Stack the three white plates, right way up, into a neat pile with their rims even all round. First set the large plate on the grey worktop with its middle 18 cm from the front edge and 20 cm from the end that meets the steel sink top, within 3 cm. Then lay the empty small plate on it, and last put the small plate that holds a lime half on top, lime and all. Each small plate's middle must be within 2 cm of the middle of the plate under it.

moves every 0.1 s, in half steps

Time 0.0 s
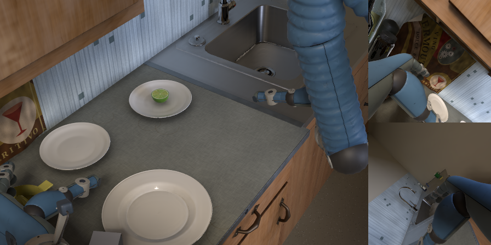C541 R559677494438525574576498564153t526483696i537667699m507668700r478668694e549567421 L425679416517531594598499482154t526517696i537333699m507332700r478331694e455578282

R504498500t500501500i500499500m500499500r500499500 L504496500
R496500496501498498500t500509502i500491501m500491500r500491500e504502515
R486504488500494496500t500511502i500487501m500488500r500488500e509504531
R468512475499488493500i500492501m500488500r500488500e512508551
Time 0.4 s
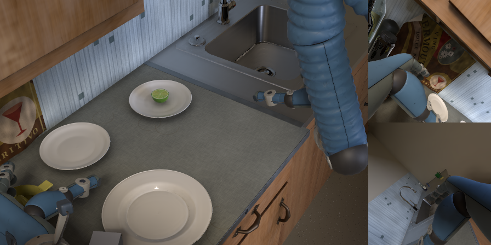C541 R557677493437526574576496565138t527492698i537655700m507658700r478658694e550567422 L425679416517531594598499483154t526517696i537333699m507332700r478331694e455578282

R447520462499480488500t500504500i500495500m500495500r500495500e516514566
R428528448499474484500t500503500i500497500m500496500r500496500e513522567
R411534437499468479500t500503500e502524537
R399538429499464479500t500501500m500499500e489522508
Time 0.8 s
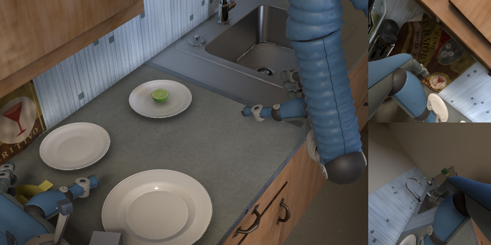C541 R546682485432533566567490574130t527496698i537652700m507653700r478653694e552569430 L425679416517531594598499483154t526517696i537333699m507332700r478331694e455578282

R395538425498462477500t500508501i500496501m500497500e491522504
R391538423498460477500t500501500i500499500m500499500e489516495 L503496499
R391540423496460476500t500507501i500496500m500497500e498516513
R390540425498460477500t500498499i500502499m499500500e497512510
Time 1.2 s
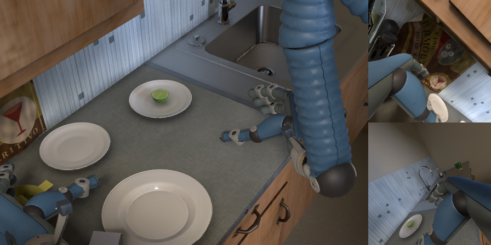C541 R529689473426542552550484585122t527501699i537648700m507650700r478653694e550571430 L425679416517531594598498483154t526517696i537333699m507332700r478331694e455578282

R390540425498460477500m500501500e496506500
R388542424496460476500t500496499e500508509
R389542422496460476500e502506510
R389544422496460476500e502506514
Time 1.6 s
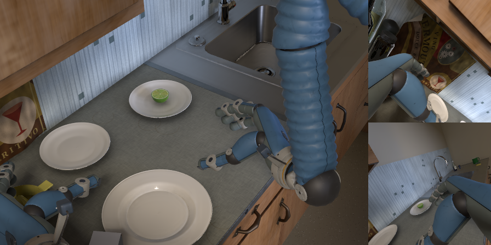C541 R511696461423553537530479593127t527498698i537651699m507652700r478653694e550572430 L425679416517531594598499483154t526517696i537333699m507332700r478331694e455577282

R390544425496460476500e506512528
R390546425497460474500e503510517
R390546425499460475500
R392550425498462477500e493510496
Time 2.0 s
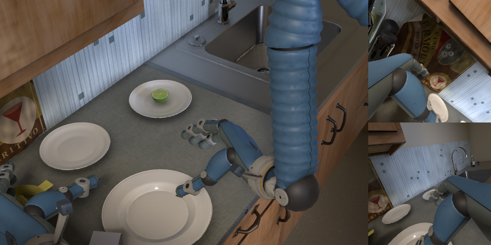C541 R494704449426563521509477597127t527498698i537651699m507652700r478653694e550574432 L425679416517531594598498483154t526517696i537333699m507332700r478331694e455577282

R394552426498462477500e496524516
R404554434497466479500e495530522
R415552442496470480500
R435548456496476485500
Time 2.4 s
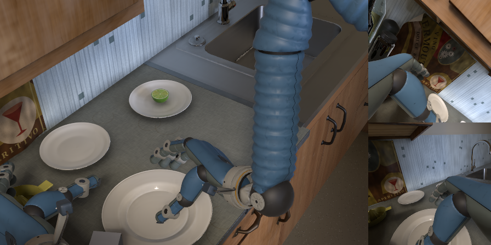C541 R479713439431572509490478597127t527498698i537651699m507652700r478653694e548577433 L425679416517531594598499483154t526517696i537333699m507332700r478331694e455577282

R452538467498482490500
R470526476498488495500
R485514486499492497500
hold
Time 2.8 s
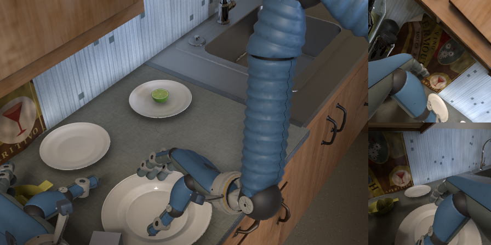C541 R474718435433574504483480596127t527498698i537651699m507652700r478653694e547580432 L425679416517531594598498483154t526517696i537333699m507332700r478331694e455577282

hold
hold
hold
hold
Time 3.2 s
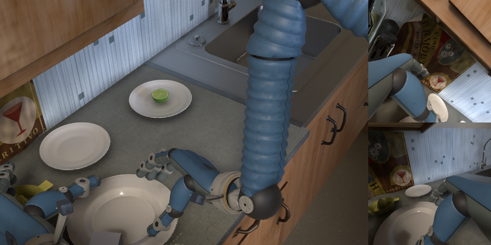C541 R474718435433574503482480596127t527498698i537651699m507652700r478653694e547580432 L425679416517531594598499482154t526517696i537333699m507332700r478331694e455577282

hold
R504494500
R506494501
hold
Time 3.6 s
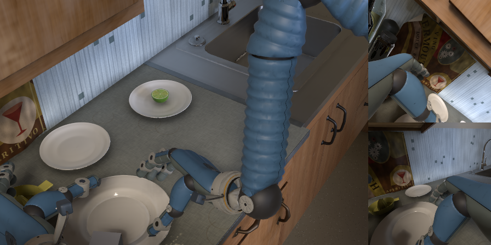C541 R474718435433574503482480596127t527498698i537651699m507652700r478653694e547580432 L425679416517531594598498482154t526517696i537333699m507332700r478331694e455577282

hold
hold
R487496498
R470496494500498500500
R438494489500496500500e501522521
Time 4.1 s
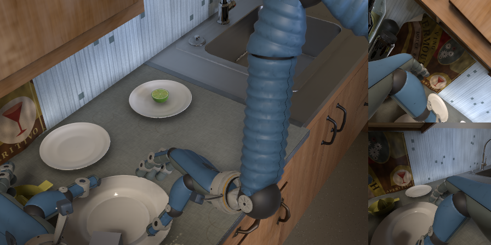C541 R472718435433574503482480596127t527498698i537651699m507652700r478653694e547580432 L425679416517531594598499483154t526517696i537333699m507332700r478331694e455577282

R416494485e500530527
R403492484500494500500
R403492487
R419492488499494502500
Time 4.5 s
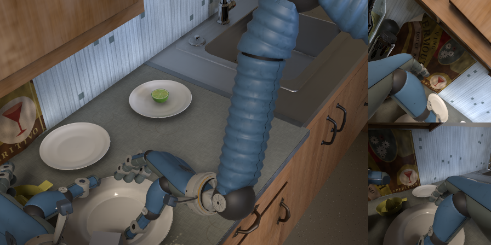C541 R459717432434575502480480596127t527498698i537651699m507652700r478653694e547583434 L425679416517531594598498483154t526517696i537333699m507332700r478331694e455577282

R438492489
R463492493
hold
hold
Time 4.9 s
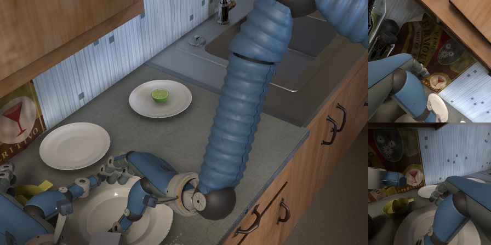C541 R450717431433574500478480596127t527498698i537651699m507652700r478653694e546584432 L425679416517531594598498483154t526517696i537333699m507332700r478331694e455577282

hold
hold
R502512501
R502528501
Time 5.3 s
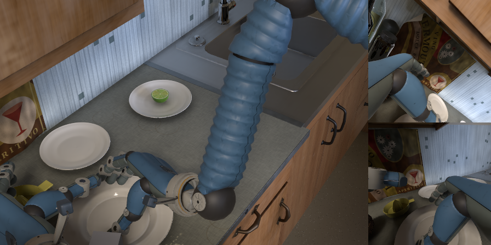C541 R450717431433574500478480596127t527498698i537651699m507652700r478653694e546584432 L425679416517531594598499482154t526517696i537333699m507332700r478331694e455577282

R502548501
R507558504500500500500
R519548516
R535530533500502500500
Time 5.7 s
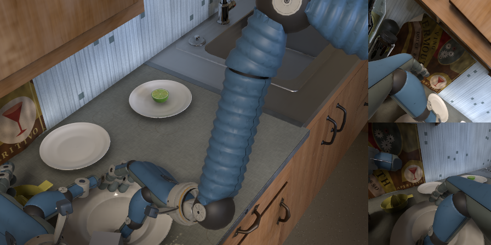C541 R450725432433574501478479595127t527499698i537651699m507652700r480651694e544591432 L425679416517531594598498483154t526517696i537333699m507332700r478331694e455577282

R554514552499504497500
R572512570497508496500t498499500r497503500
R586510586497512496500r496503500
R597510596497516496500t495498499r495504500
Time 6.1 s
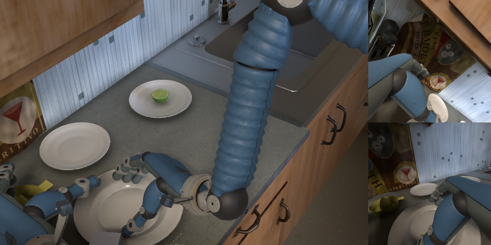C541 R460725441433574503481479596126t530499699i537651699m507652700r481651693e546590438 L425679416517531594598499482154t526517696i537333699m507332700r478331694e455577282

R603510601497516496500
R605510602496518494500t494497499r494504500
R606510601496516494500t493497499r493504500 L503496499
R607510603496518494500
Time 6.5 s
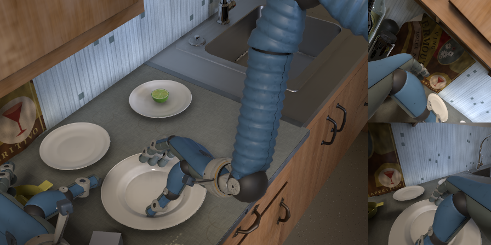C541 R474725456435575508488479597126t528499698i537651699m507652700r480651693e551587446 L425679416517531594598499482154t526517696i537333699m507332700r478331694e455578282

R609510604496518496500t494497499r493504500
R609512604496518496500t494496499
R607512603496518496500t494496499r494505500
R609512604496518496500r494505500
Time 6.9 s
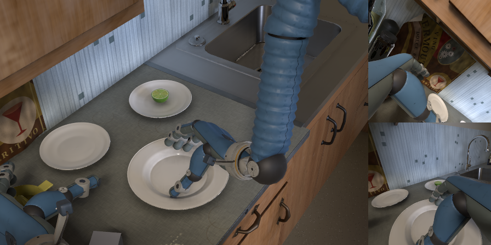C541 R487725469436576512494480598126t527499698i537651699m507652700r479652693e558585455 L425679416517531594598499482154t526517696i537333699m507332700r478331694e455578282

R609512604496518496500
R609514604496518496500t495496499
R609514604496518496500t495495499r493505500
R606514601496518496500r493506500
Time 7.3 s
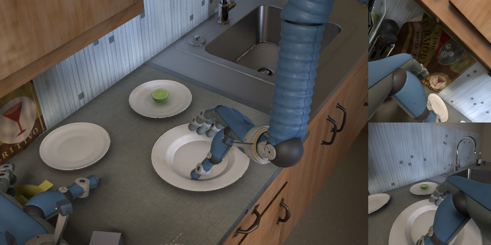C541 R504725486439577517503480598127t526499698i537651699m507652700r478651694e566583464 L425679416517531594598499482154t526517696i537333699m507332700r478331694e455578282

R601514593496518496500
R592514584496516496500
R578514568497514496500r494507500
R561514553496512498500t496495499
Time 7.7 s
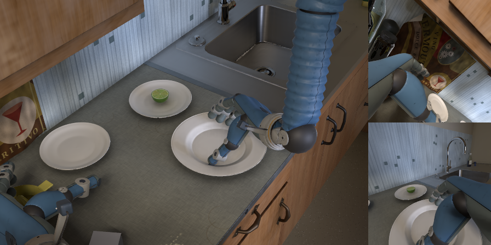C541 R515725497441578521508480598127t526499698i537651699m507652700r478651694e574581470 L425679416517531594598499482154t526517696i537333699m507332700r478331694e455578282

R543514535
R528514521496506498500r494508500
Rt496494499
Rt497494499r494509500
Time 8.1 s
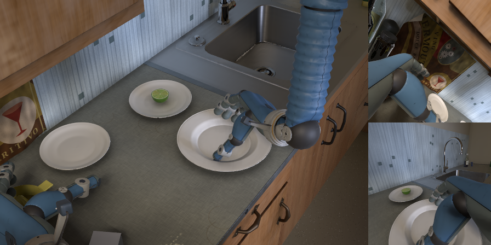C541 R519725501442578522511480597127t526498698i537651699m507652700r478651694e576580472 L425679416517531594598498482154t526517696i537333699m507332700r478331694e455578282

hold
Rt497494499r494510499
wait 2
R510500503t497493499r494510499
R508482502r494511499
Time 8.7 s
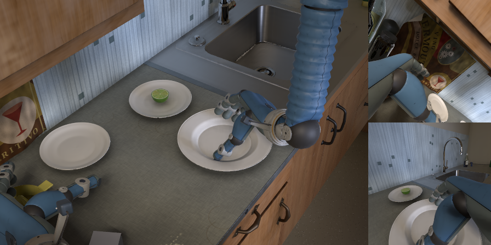C541 R519725502442579522511480597126t526499698i537651699m507652700r478651694e577580472 L425679416517531594598499482154t526517696i537333699m507332700r478331694e455578282

R501454503500500500500r494511498
R487426500502498501500
R453412499511492501500t501496499r500502499
R418414499519486498500t503503500r505493501
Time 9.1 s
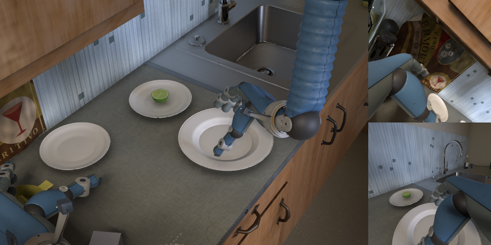C541 R518717502442579523510480597133t523492697i537651699m507652700r472661693e579572470 L425679416517531593598499482154t526517696i537333699m507332700r478331694e455578282

R387434497526482497500t503505501r505492501
R367450498530480497500r504494501 L501498498
R358464498533478497500
R357468500533478497500
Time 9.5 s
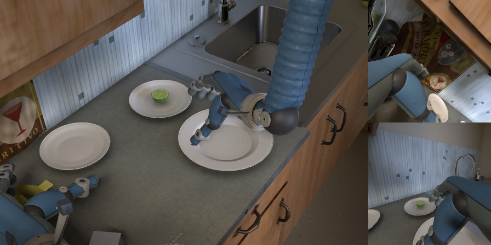C541 R502709503442577527501468595129t526497698i537651699m507652700r478653694e571570461 L425679416517531594598499483154t526517696i537333699m507332700r478331694e455577282

R359470500533478497500
R360470499532478498500
R360470499534476499500
R360470499534476499500
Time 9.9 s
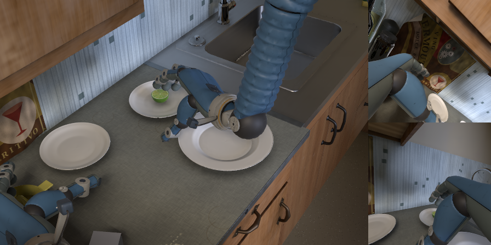C541 R477704503440573533488451586128t526497698i537651699m507652700r478653694e561574451 L425679416517531594598499483154t526517696i537333699m507332700r478331694e455577282

R359470500534476499500
R359470500534476499500
R360470501534476499500
R360470501534476499500
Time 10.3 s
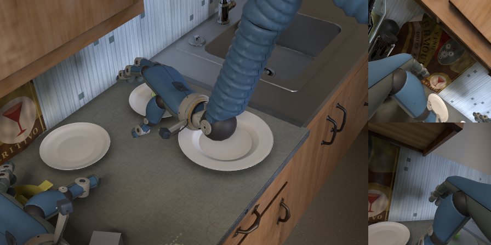C541 R455700504437568537476438574128t526497698i537651699m507652700r478653694e553581444 L425679416517531594598498483154t526517696i537333699m507332700r478331694e455577282

R362470502534478499500
R361470500534478499500
R363470500532478498500
R368472500532478498500
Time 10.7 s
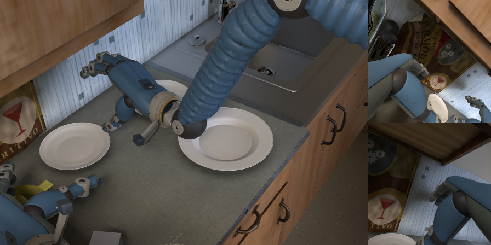C541 R433696505434563540467427559128t526497698i537651699m507652700r478653694e547590439 L425679416517531594598498483154t526517696i537333699m507332700r478331694e455577282

R381482505528480498500
R399494510524484501500
R427508512
R453516512510494503500
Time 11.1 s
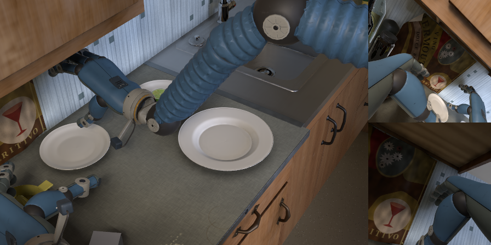C541 R415695506431559542460421546128t526497698i537651699m507652700r478653694e543601437 L425679416517531594598498483154t526517696i537333699m507332700r478331694e455577282

R477514511
hold
hold
hold
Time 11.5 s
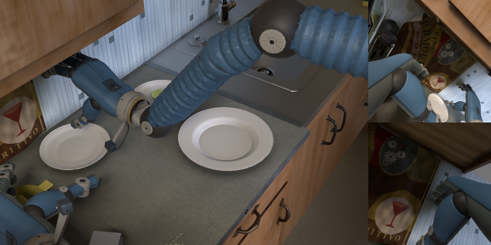C541 R411697508430558542460420544128t526497698i537651699m507652700r478653694e543607437 L425679416517531594598499483154t526517696i537333699m507332700r478331694e455577282

hold
hold
R504498500
Ri500501500
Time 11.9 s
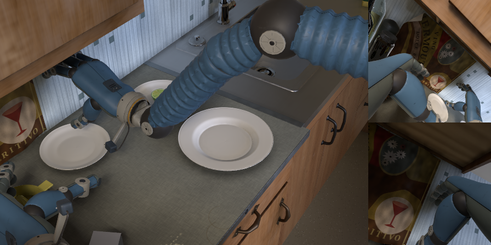C541 R411697508430558542460419544128t526497698i537651699m507652700r478653694e543607438 L425679416517531594598498482154t526517696i537333699m507332700r478331694e455577282

Rt500494499i500509497m500503499r500501500
Rt500480496i500525490m500517494r500509497
Rt500463485i500537481m500529487r500518493
Rt502463480i500533480m500539479r500533484
